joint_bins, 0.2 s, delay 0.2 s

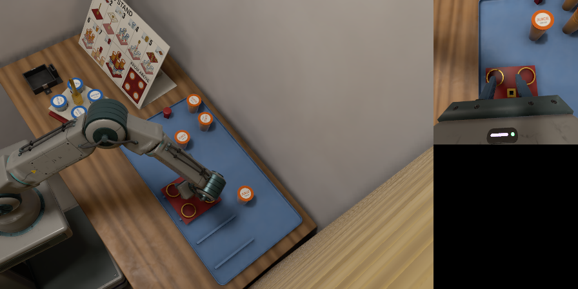R joints 10 52 -27 88 46 73 26, 556 -155 92, -7 50 -86, 99 13 0, 42. Torso joints 542. Base. Camera 262 -564 1330, 33 34 -88, 85 -52 12

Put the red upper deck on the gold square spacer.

131 130 128 125 129 128 128 98 128 128 128 128
